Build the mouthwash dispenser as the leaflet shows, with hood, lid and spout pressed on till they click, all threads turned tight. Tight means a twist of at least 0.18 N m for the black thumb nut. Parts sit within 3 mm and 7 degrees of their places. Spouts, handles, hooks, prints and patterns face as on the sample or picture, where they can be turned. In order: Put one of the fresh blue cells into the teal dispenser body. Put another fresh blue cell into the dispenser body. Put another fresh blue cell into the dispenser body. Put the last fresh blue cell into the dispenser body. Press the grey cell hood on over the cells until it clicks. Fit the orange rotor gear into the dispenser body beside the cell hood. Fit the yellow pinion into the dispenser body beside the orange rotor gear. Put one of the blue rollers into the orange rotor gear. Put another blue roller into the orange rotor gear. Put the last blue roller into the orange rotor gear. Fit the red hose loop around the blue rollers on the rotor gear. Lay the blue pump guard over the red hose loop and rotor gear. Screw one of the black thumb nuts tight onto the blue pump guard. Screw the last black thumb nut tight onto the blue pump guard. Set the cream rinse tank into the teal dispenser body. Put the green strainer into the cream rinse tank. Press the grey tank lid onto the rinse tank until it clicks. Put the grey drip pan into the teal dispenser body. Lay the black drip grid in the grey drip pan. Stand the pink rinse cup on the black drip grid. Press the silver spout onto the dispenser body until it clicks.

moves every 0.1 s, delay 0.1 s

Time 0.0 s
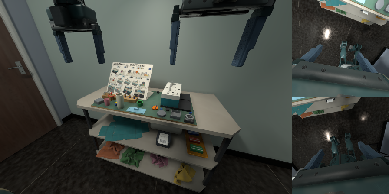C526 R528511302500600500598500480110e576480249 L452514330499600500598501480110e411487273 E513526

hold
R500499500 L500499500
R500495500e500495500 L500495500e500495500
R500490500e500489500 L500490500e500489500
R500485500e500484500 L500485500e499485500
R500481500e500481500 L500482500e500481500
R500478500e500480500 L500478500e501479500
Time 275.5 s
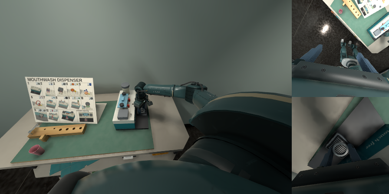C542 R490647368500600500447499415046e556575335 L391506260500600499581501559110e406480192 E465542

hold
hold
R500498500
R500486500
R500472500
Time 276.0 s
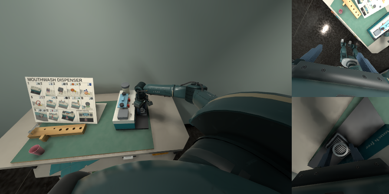C542 R490646368500600499447499415055e557574335 L391506260500600499581501559110e406480192 E465542

R500459500
R500450500
R499447500
R499446500
R500446500e501477506
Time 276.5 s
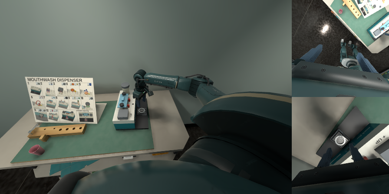C542 R490624368499600500447500415055e559567338 L391506260500600499581501559110e406480192 E465542

R500447500
R500452500
R500461500
R499477500
R499492500
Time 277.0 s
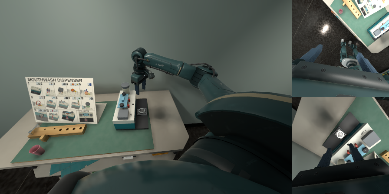C542 R490597368499600500447500415055e559556341 L391507260500600499581501559110e406481192 E465542

R500500500
hold
hold
B502503501
B506509504
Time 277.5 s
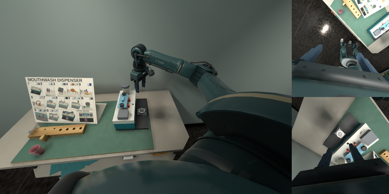C542 R490595368499600500447499415055e559556341 L391507260500600499581501559110e406480192 E465542

B510515507
B513521509
R499500500 B516525510
B519529512
B521532514
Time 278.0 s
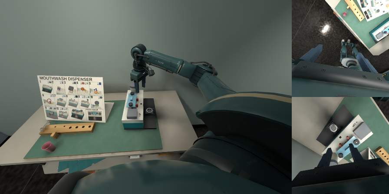C542 R490595368499600500447499415055e558556341 L391507260499600499581501559110e406481192 E465542

B522534514
B522535514
B522535514
B521533514
B519530513
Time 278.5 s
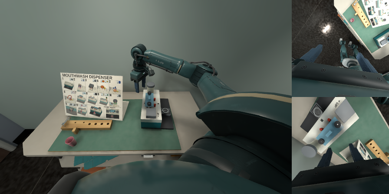C542 R490595368500600500447499415055e559556341 L391507260500600499581501559110e407481192 E465542

B517526512
B514522509
B511517507
B508511505
B504505503
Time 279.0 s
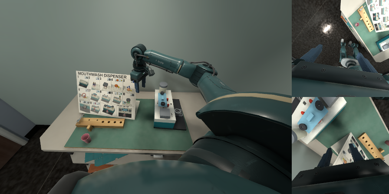C542 R490595368500600500447500415055e559556341 L391507260500600499581501559110e407481192 E465542

B502504502
B506507504
B512513507
B518520510
B523526513
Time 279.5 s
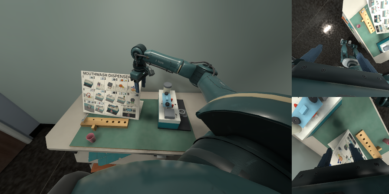C542 R490595368499600500447499415055e558556341 L391507260499600499581501559110e406480192 E465542

B526530516
B528533517
B530535518
B530534518
B529532517
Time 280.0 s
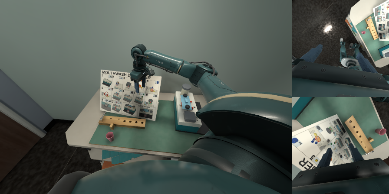C542 R490595368500600500447499415055e559556341 L391507260500600499581501559110e407481192 E465542

B526530516
B522526514
B519521511
B514515508
B508509505
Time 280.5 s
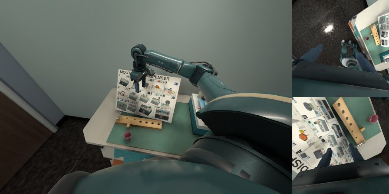C542 R490595368500600500447500415055e559556341 L391507260500600499581501559110e407481192 E465542

hold
hold
hold
hold
hold
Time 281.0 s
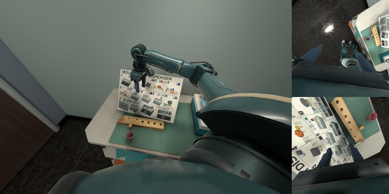C542 R490595368499600500447499415055e559556341 L391507260500600499581501559110e406480192 E465542

hold
hold
R497499490500500500496
R494500480
R491511470500499500500
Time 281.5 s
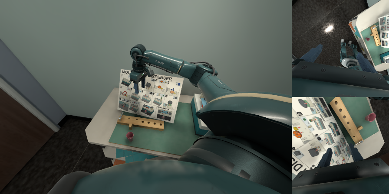C542 R489595363500600500447499415051e559556340 L391507260500600499581501559110e406480192 E465542

R488522462
R487528459500499500500
R487530460
R488531461
R488532461500499500500
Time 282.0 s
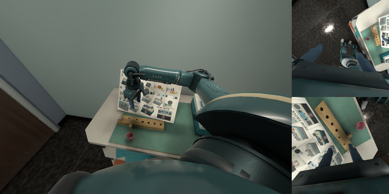C542 R482610342500600500449500414051e557564339 L391507260500600499581501559110e406480192 E465542

R488534461
R489534463499499500500
R489534464
R490535466500499500500
R492532475
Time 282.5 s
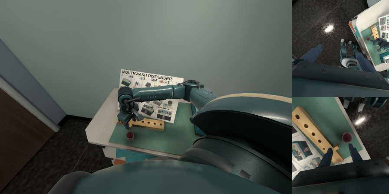C542 R477627323500600500450500414051e552573337 L391507260500600499581501559110e406480192 E465542

R495528485
R498517493
hold
hold
hold
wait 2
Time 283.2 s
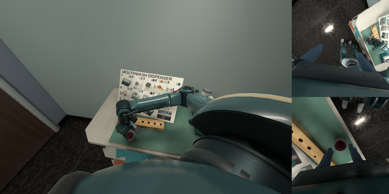C542 R475637317500600500450500413051e549580334 L391507260500600499581501559110e406480192 E465542

R501499501
hold
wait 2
R500511499
R499522499
R499523499
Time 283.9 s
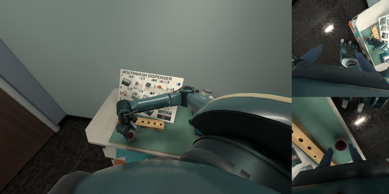C542 R475640317500600500450500413051e549581333 L391507260500600499581501559110e406481192 E465542

R500516500500499501500
R500509500
hold
R500500500
R500500500
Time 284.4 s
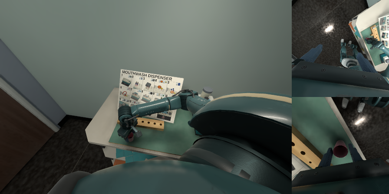C542 R475646317499600500451500413051e549583332 L391507260500600499581501559110e406480192 E465542

R500500500500500500497
hold
R500500500500500500497
hold
R500500500500500500497
hold
